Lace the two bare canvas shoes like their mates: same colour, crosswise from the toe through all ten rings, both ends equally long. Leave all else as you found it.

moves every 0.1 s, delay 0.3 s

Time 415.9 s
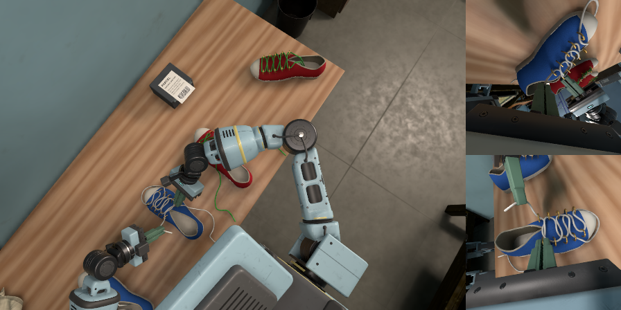C579 R458772260466573440427519565003e551725306 L447765237563567539497452588001e409739140

L493499475501508507500
L494500476501507506500e498493482
L494500477501507505500
L495500482500505504500
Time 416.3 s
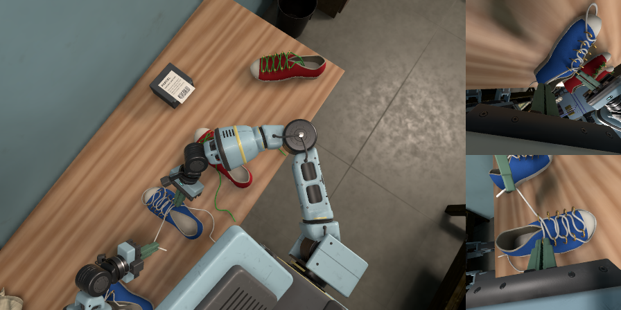C579 R458772260466573440426519565003e551725306 L443764225559574533516450585001e407737131

L497500488500503503500
L498500494
L500500498500501500500
L500500500
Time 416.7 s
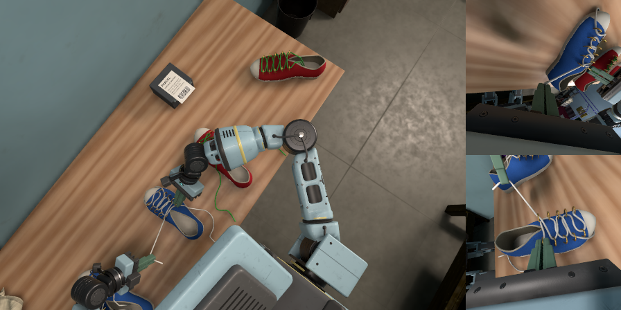C579 R458772260466573440426519565003e551726307 L440764216556578529526451583001e407735124

hold
hold
L499498494500502502500
L498497488501503503500
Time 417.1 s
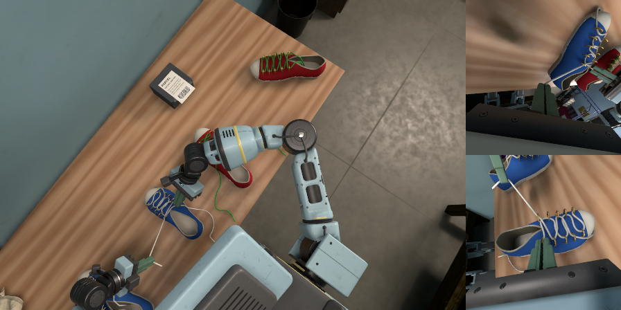C579 R458772260466573440426519565003e551726306 L440764215556578528528451582001e407735123

L496496483501505504500
L495495479501506505500
L495495478501506505500
L494495478501506505500
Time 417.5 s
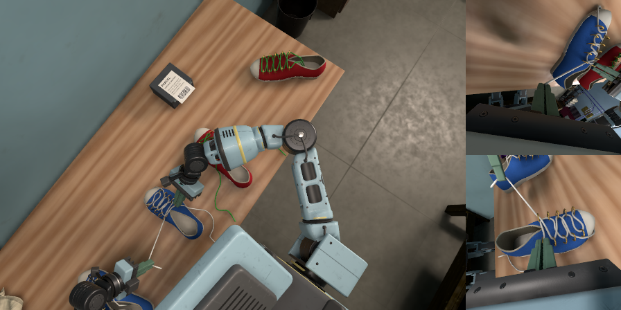C579 R458772260466573440426519565003e551726306 L440764213555579527531451581001e407734121

R501500505501501500500 L495495482500505504500
L496496487499503503500
L497498491
hold
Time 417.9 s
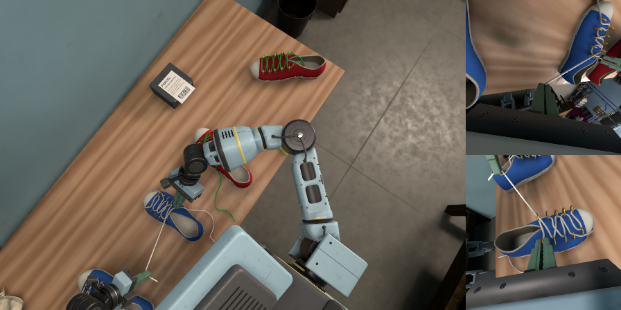C579 R457772258467572439425519563003e550726306 L438762204551583525543451576001e407733115

hold
hold
L500500500
hold
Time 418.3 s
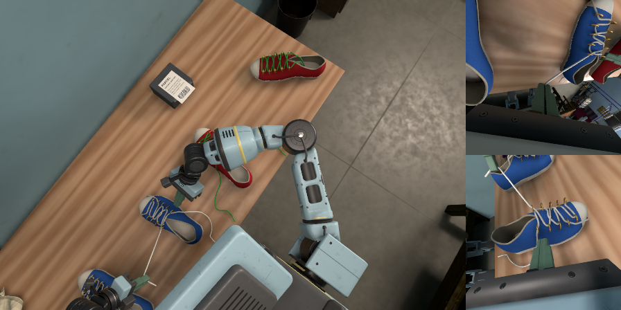C579 R458772259466572440425518564000e550726306 L437761201550584523545452575001e407732113

hold
hold
hold
R501496504500499500516 L501501505
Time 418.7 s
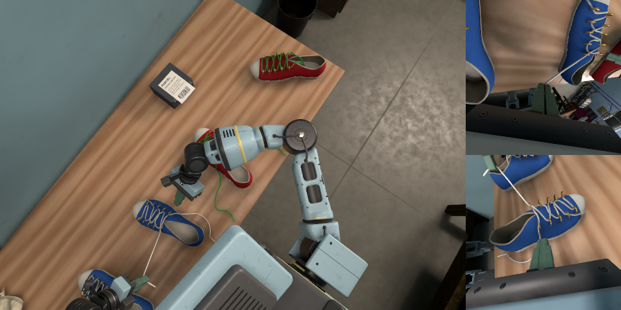C579 R458772260466573440426518565000e551726307 L437761201550584523545453576001e407732113

R500494508500497501500 L502503510
R492499508500492503500 L503505515
R483505506501487505500 L503506517
R478508506501484506500 L501505514
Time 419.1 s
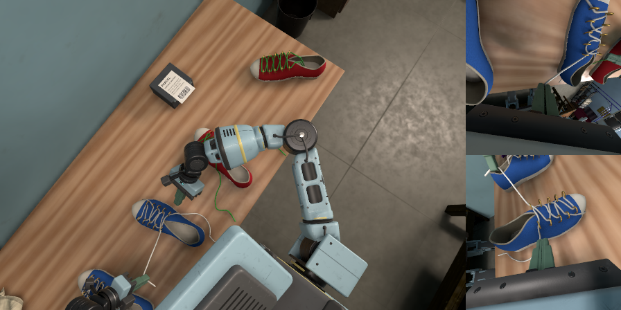C579 R458772260466573440425518564000e551726307 L437761202550584523545453576001e407732114

R478508506501484506500 L501502508
R478508506501484506500 L501501504
R478508506501484506500e464507486
R478509506501484506500
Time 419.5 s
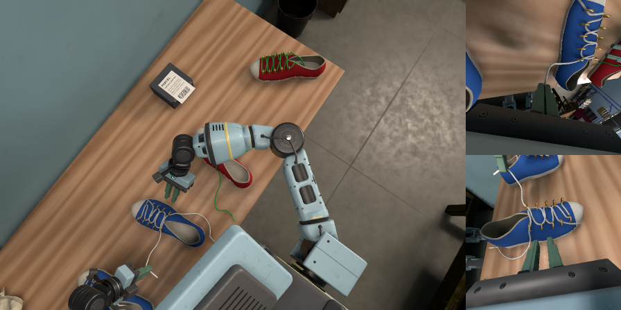C579 R450773264474571434412511547016e542729305 L438763209550584523545453576001e407733120

R478508506501484506500
R478508506501484506500
R478508506502484506500
R481507505502487505500
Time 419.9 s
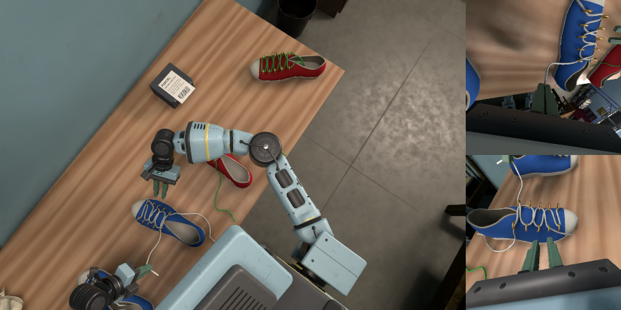C579 R442776267483570430404504527016e527734299 L438764209550584523545453576001e407733121

R485505504501490504500
R490504504501493502500
R494502502501496501500
hold
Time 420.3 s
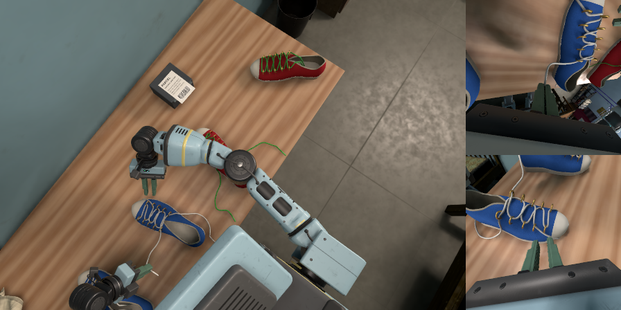C579 R431779270495570429400494501016e508737286 L438764209549584523545453576001e407733121

hold
R500500502500500500500
hold
hold
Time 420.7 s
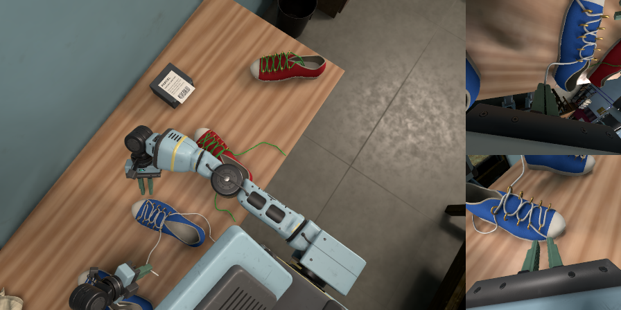C579 R429779270498570429400493496016e499737275 L438763209550584523545453576001e407733121

hold
hold
hold
R500501499500498502496
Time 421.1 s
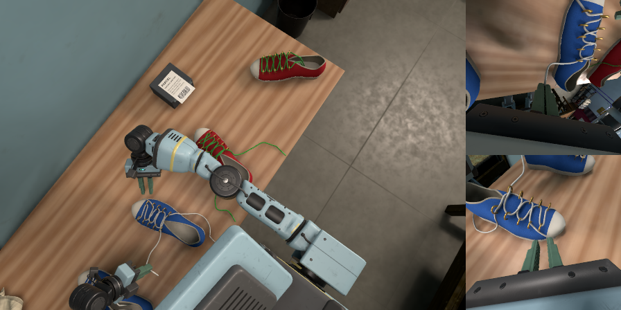C579 R429779271498570429400493495016e498737274 L438764209550584523545453576001e407733121

R500501499500496504500
R500501498500493507500
R500501497500490510500
R500501497501488511500
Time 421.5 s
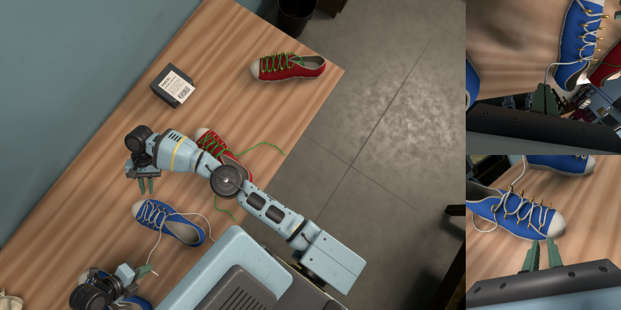C579 R429780271498570429401490493016e498737274 L438764209550584523545453576001e407733121

R500501497501488512500
R499501496500488512500
R500502497500488512500
R500501497501487512500
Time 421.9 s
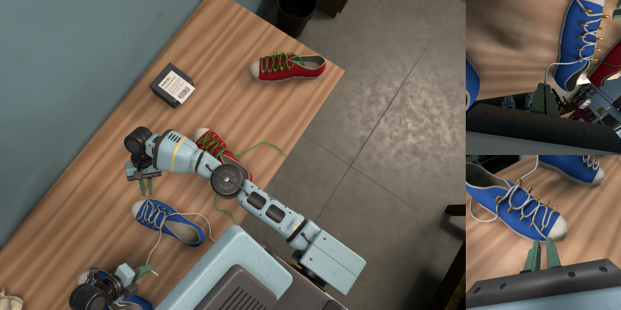C579 R429780270499571429404478480012e499738275 L438764209550584523545453576001e407733121

R500501498501488511500
R499501497500489510500
R500502497500491509500
R500502495500493506500
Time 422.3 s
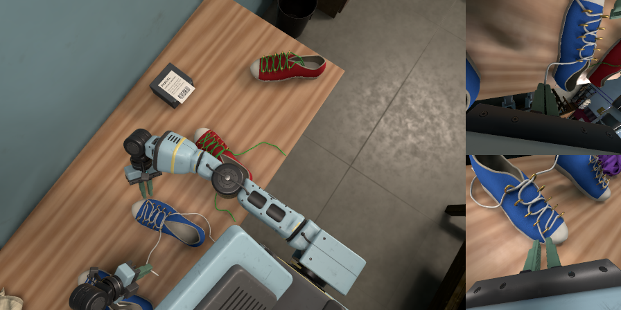C579 R429780268500571429418460460012e499738275 L438764209550584523545453576001e407733121

R500504495500496504500
R499506493500498502500
R500507494e504501504
R500506494500500500500
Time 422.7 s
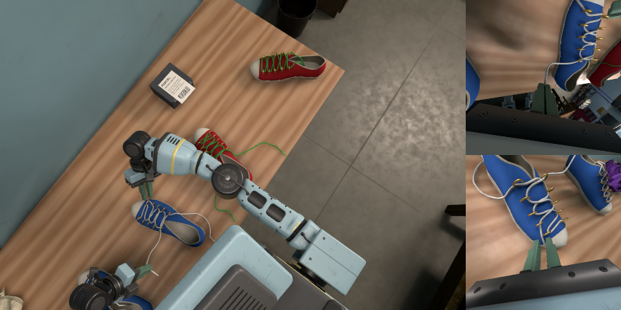C579 R429781267501571429428452451012e499739275 L438763209550584523545453576001e407733121

R500505495
hold
R500503498
hold
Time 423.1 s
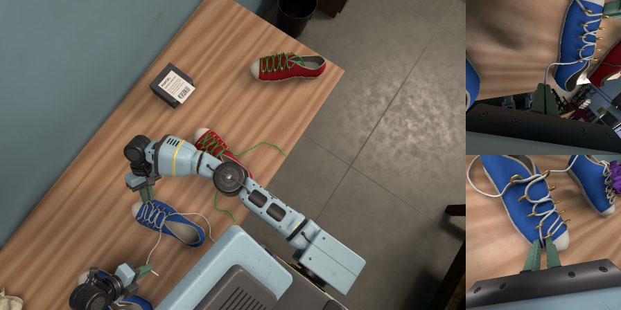C579 R429784264501571429430450449012e501740277 L438764209550584523545453576001e407733121

R500502499500500500488
hold
hold
hold
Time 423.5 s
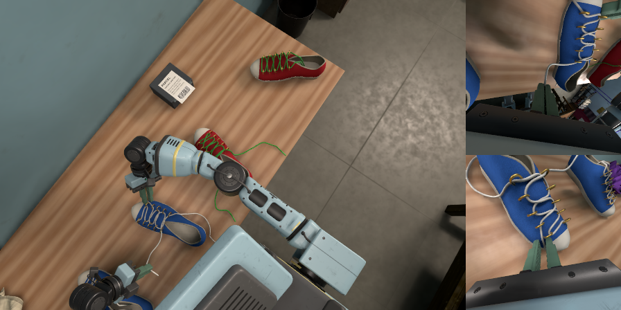C579 R429784263501571429430450450011e501740277 L438763209550584523545453576001e407733121

hold
R500501500
hold
hold
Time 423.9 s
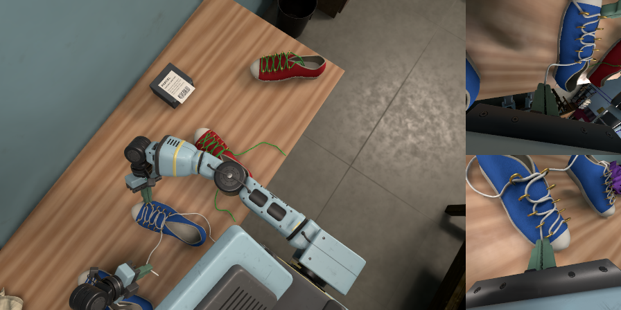C579 R429785263500571429430450450002e501740277 L438763209549584523545453576001e407733121

R499499502501499501500
R498497503501498503500
R496497503502496507500
R494499503503494511500
